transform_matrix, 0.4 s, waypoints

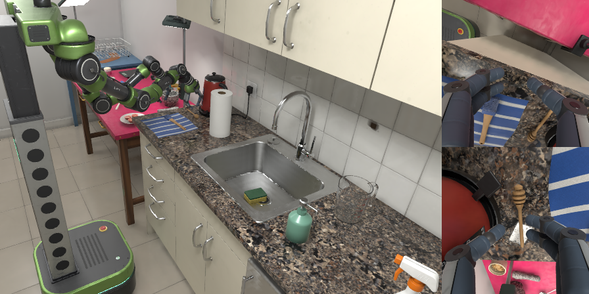R 746 83 978, 14 -1 -99, -99 4 -14, 28, tips 0 -23 146, 12 22 147, -12 22 147. L 616 236 983, -1 0 -100, 96 28 -1, 32, tips 0 25 145, 12 -24 147, -12 -24 146. Base. Camera -178 -1549 1774, 49 71 -50, 84 -54 5
right matrix: -0.041 -0.990 0.137 0.746 -0.999 0.041 -0.005 0.083 -0.001 -0.137 -0.991 0.978; gripper: 0.028; thumb: 0.000 -0.023 0.146; index: 0.012 0.022 0.147; middle: -0.012 0.022 0.147
left matrix: -0.275 0.961 -0.005 0.616 0.961 0.275 -0.001 0.236 0.001 -0.005 -1.000 0.983; gripper: 0.032; thumb: 0.000 0.025 0.145; index: 0.012 -0.024 0.147; middle: -0.012 -0.024 0.146
base: 0.000 0.000 0.000

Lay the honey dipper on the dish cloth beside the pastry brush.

right matrix: -0.041 -0.990 0.136 0.743 -0.999 0.041 -0.005 0.082 -0.001 -0.137 -0.991 0.926; index: 0.012 0.022 0.146; middle: -0.012 0.022 0.146
left index: 0.012 -0.023 0.146
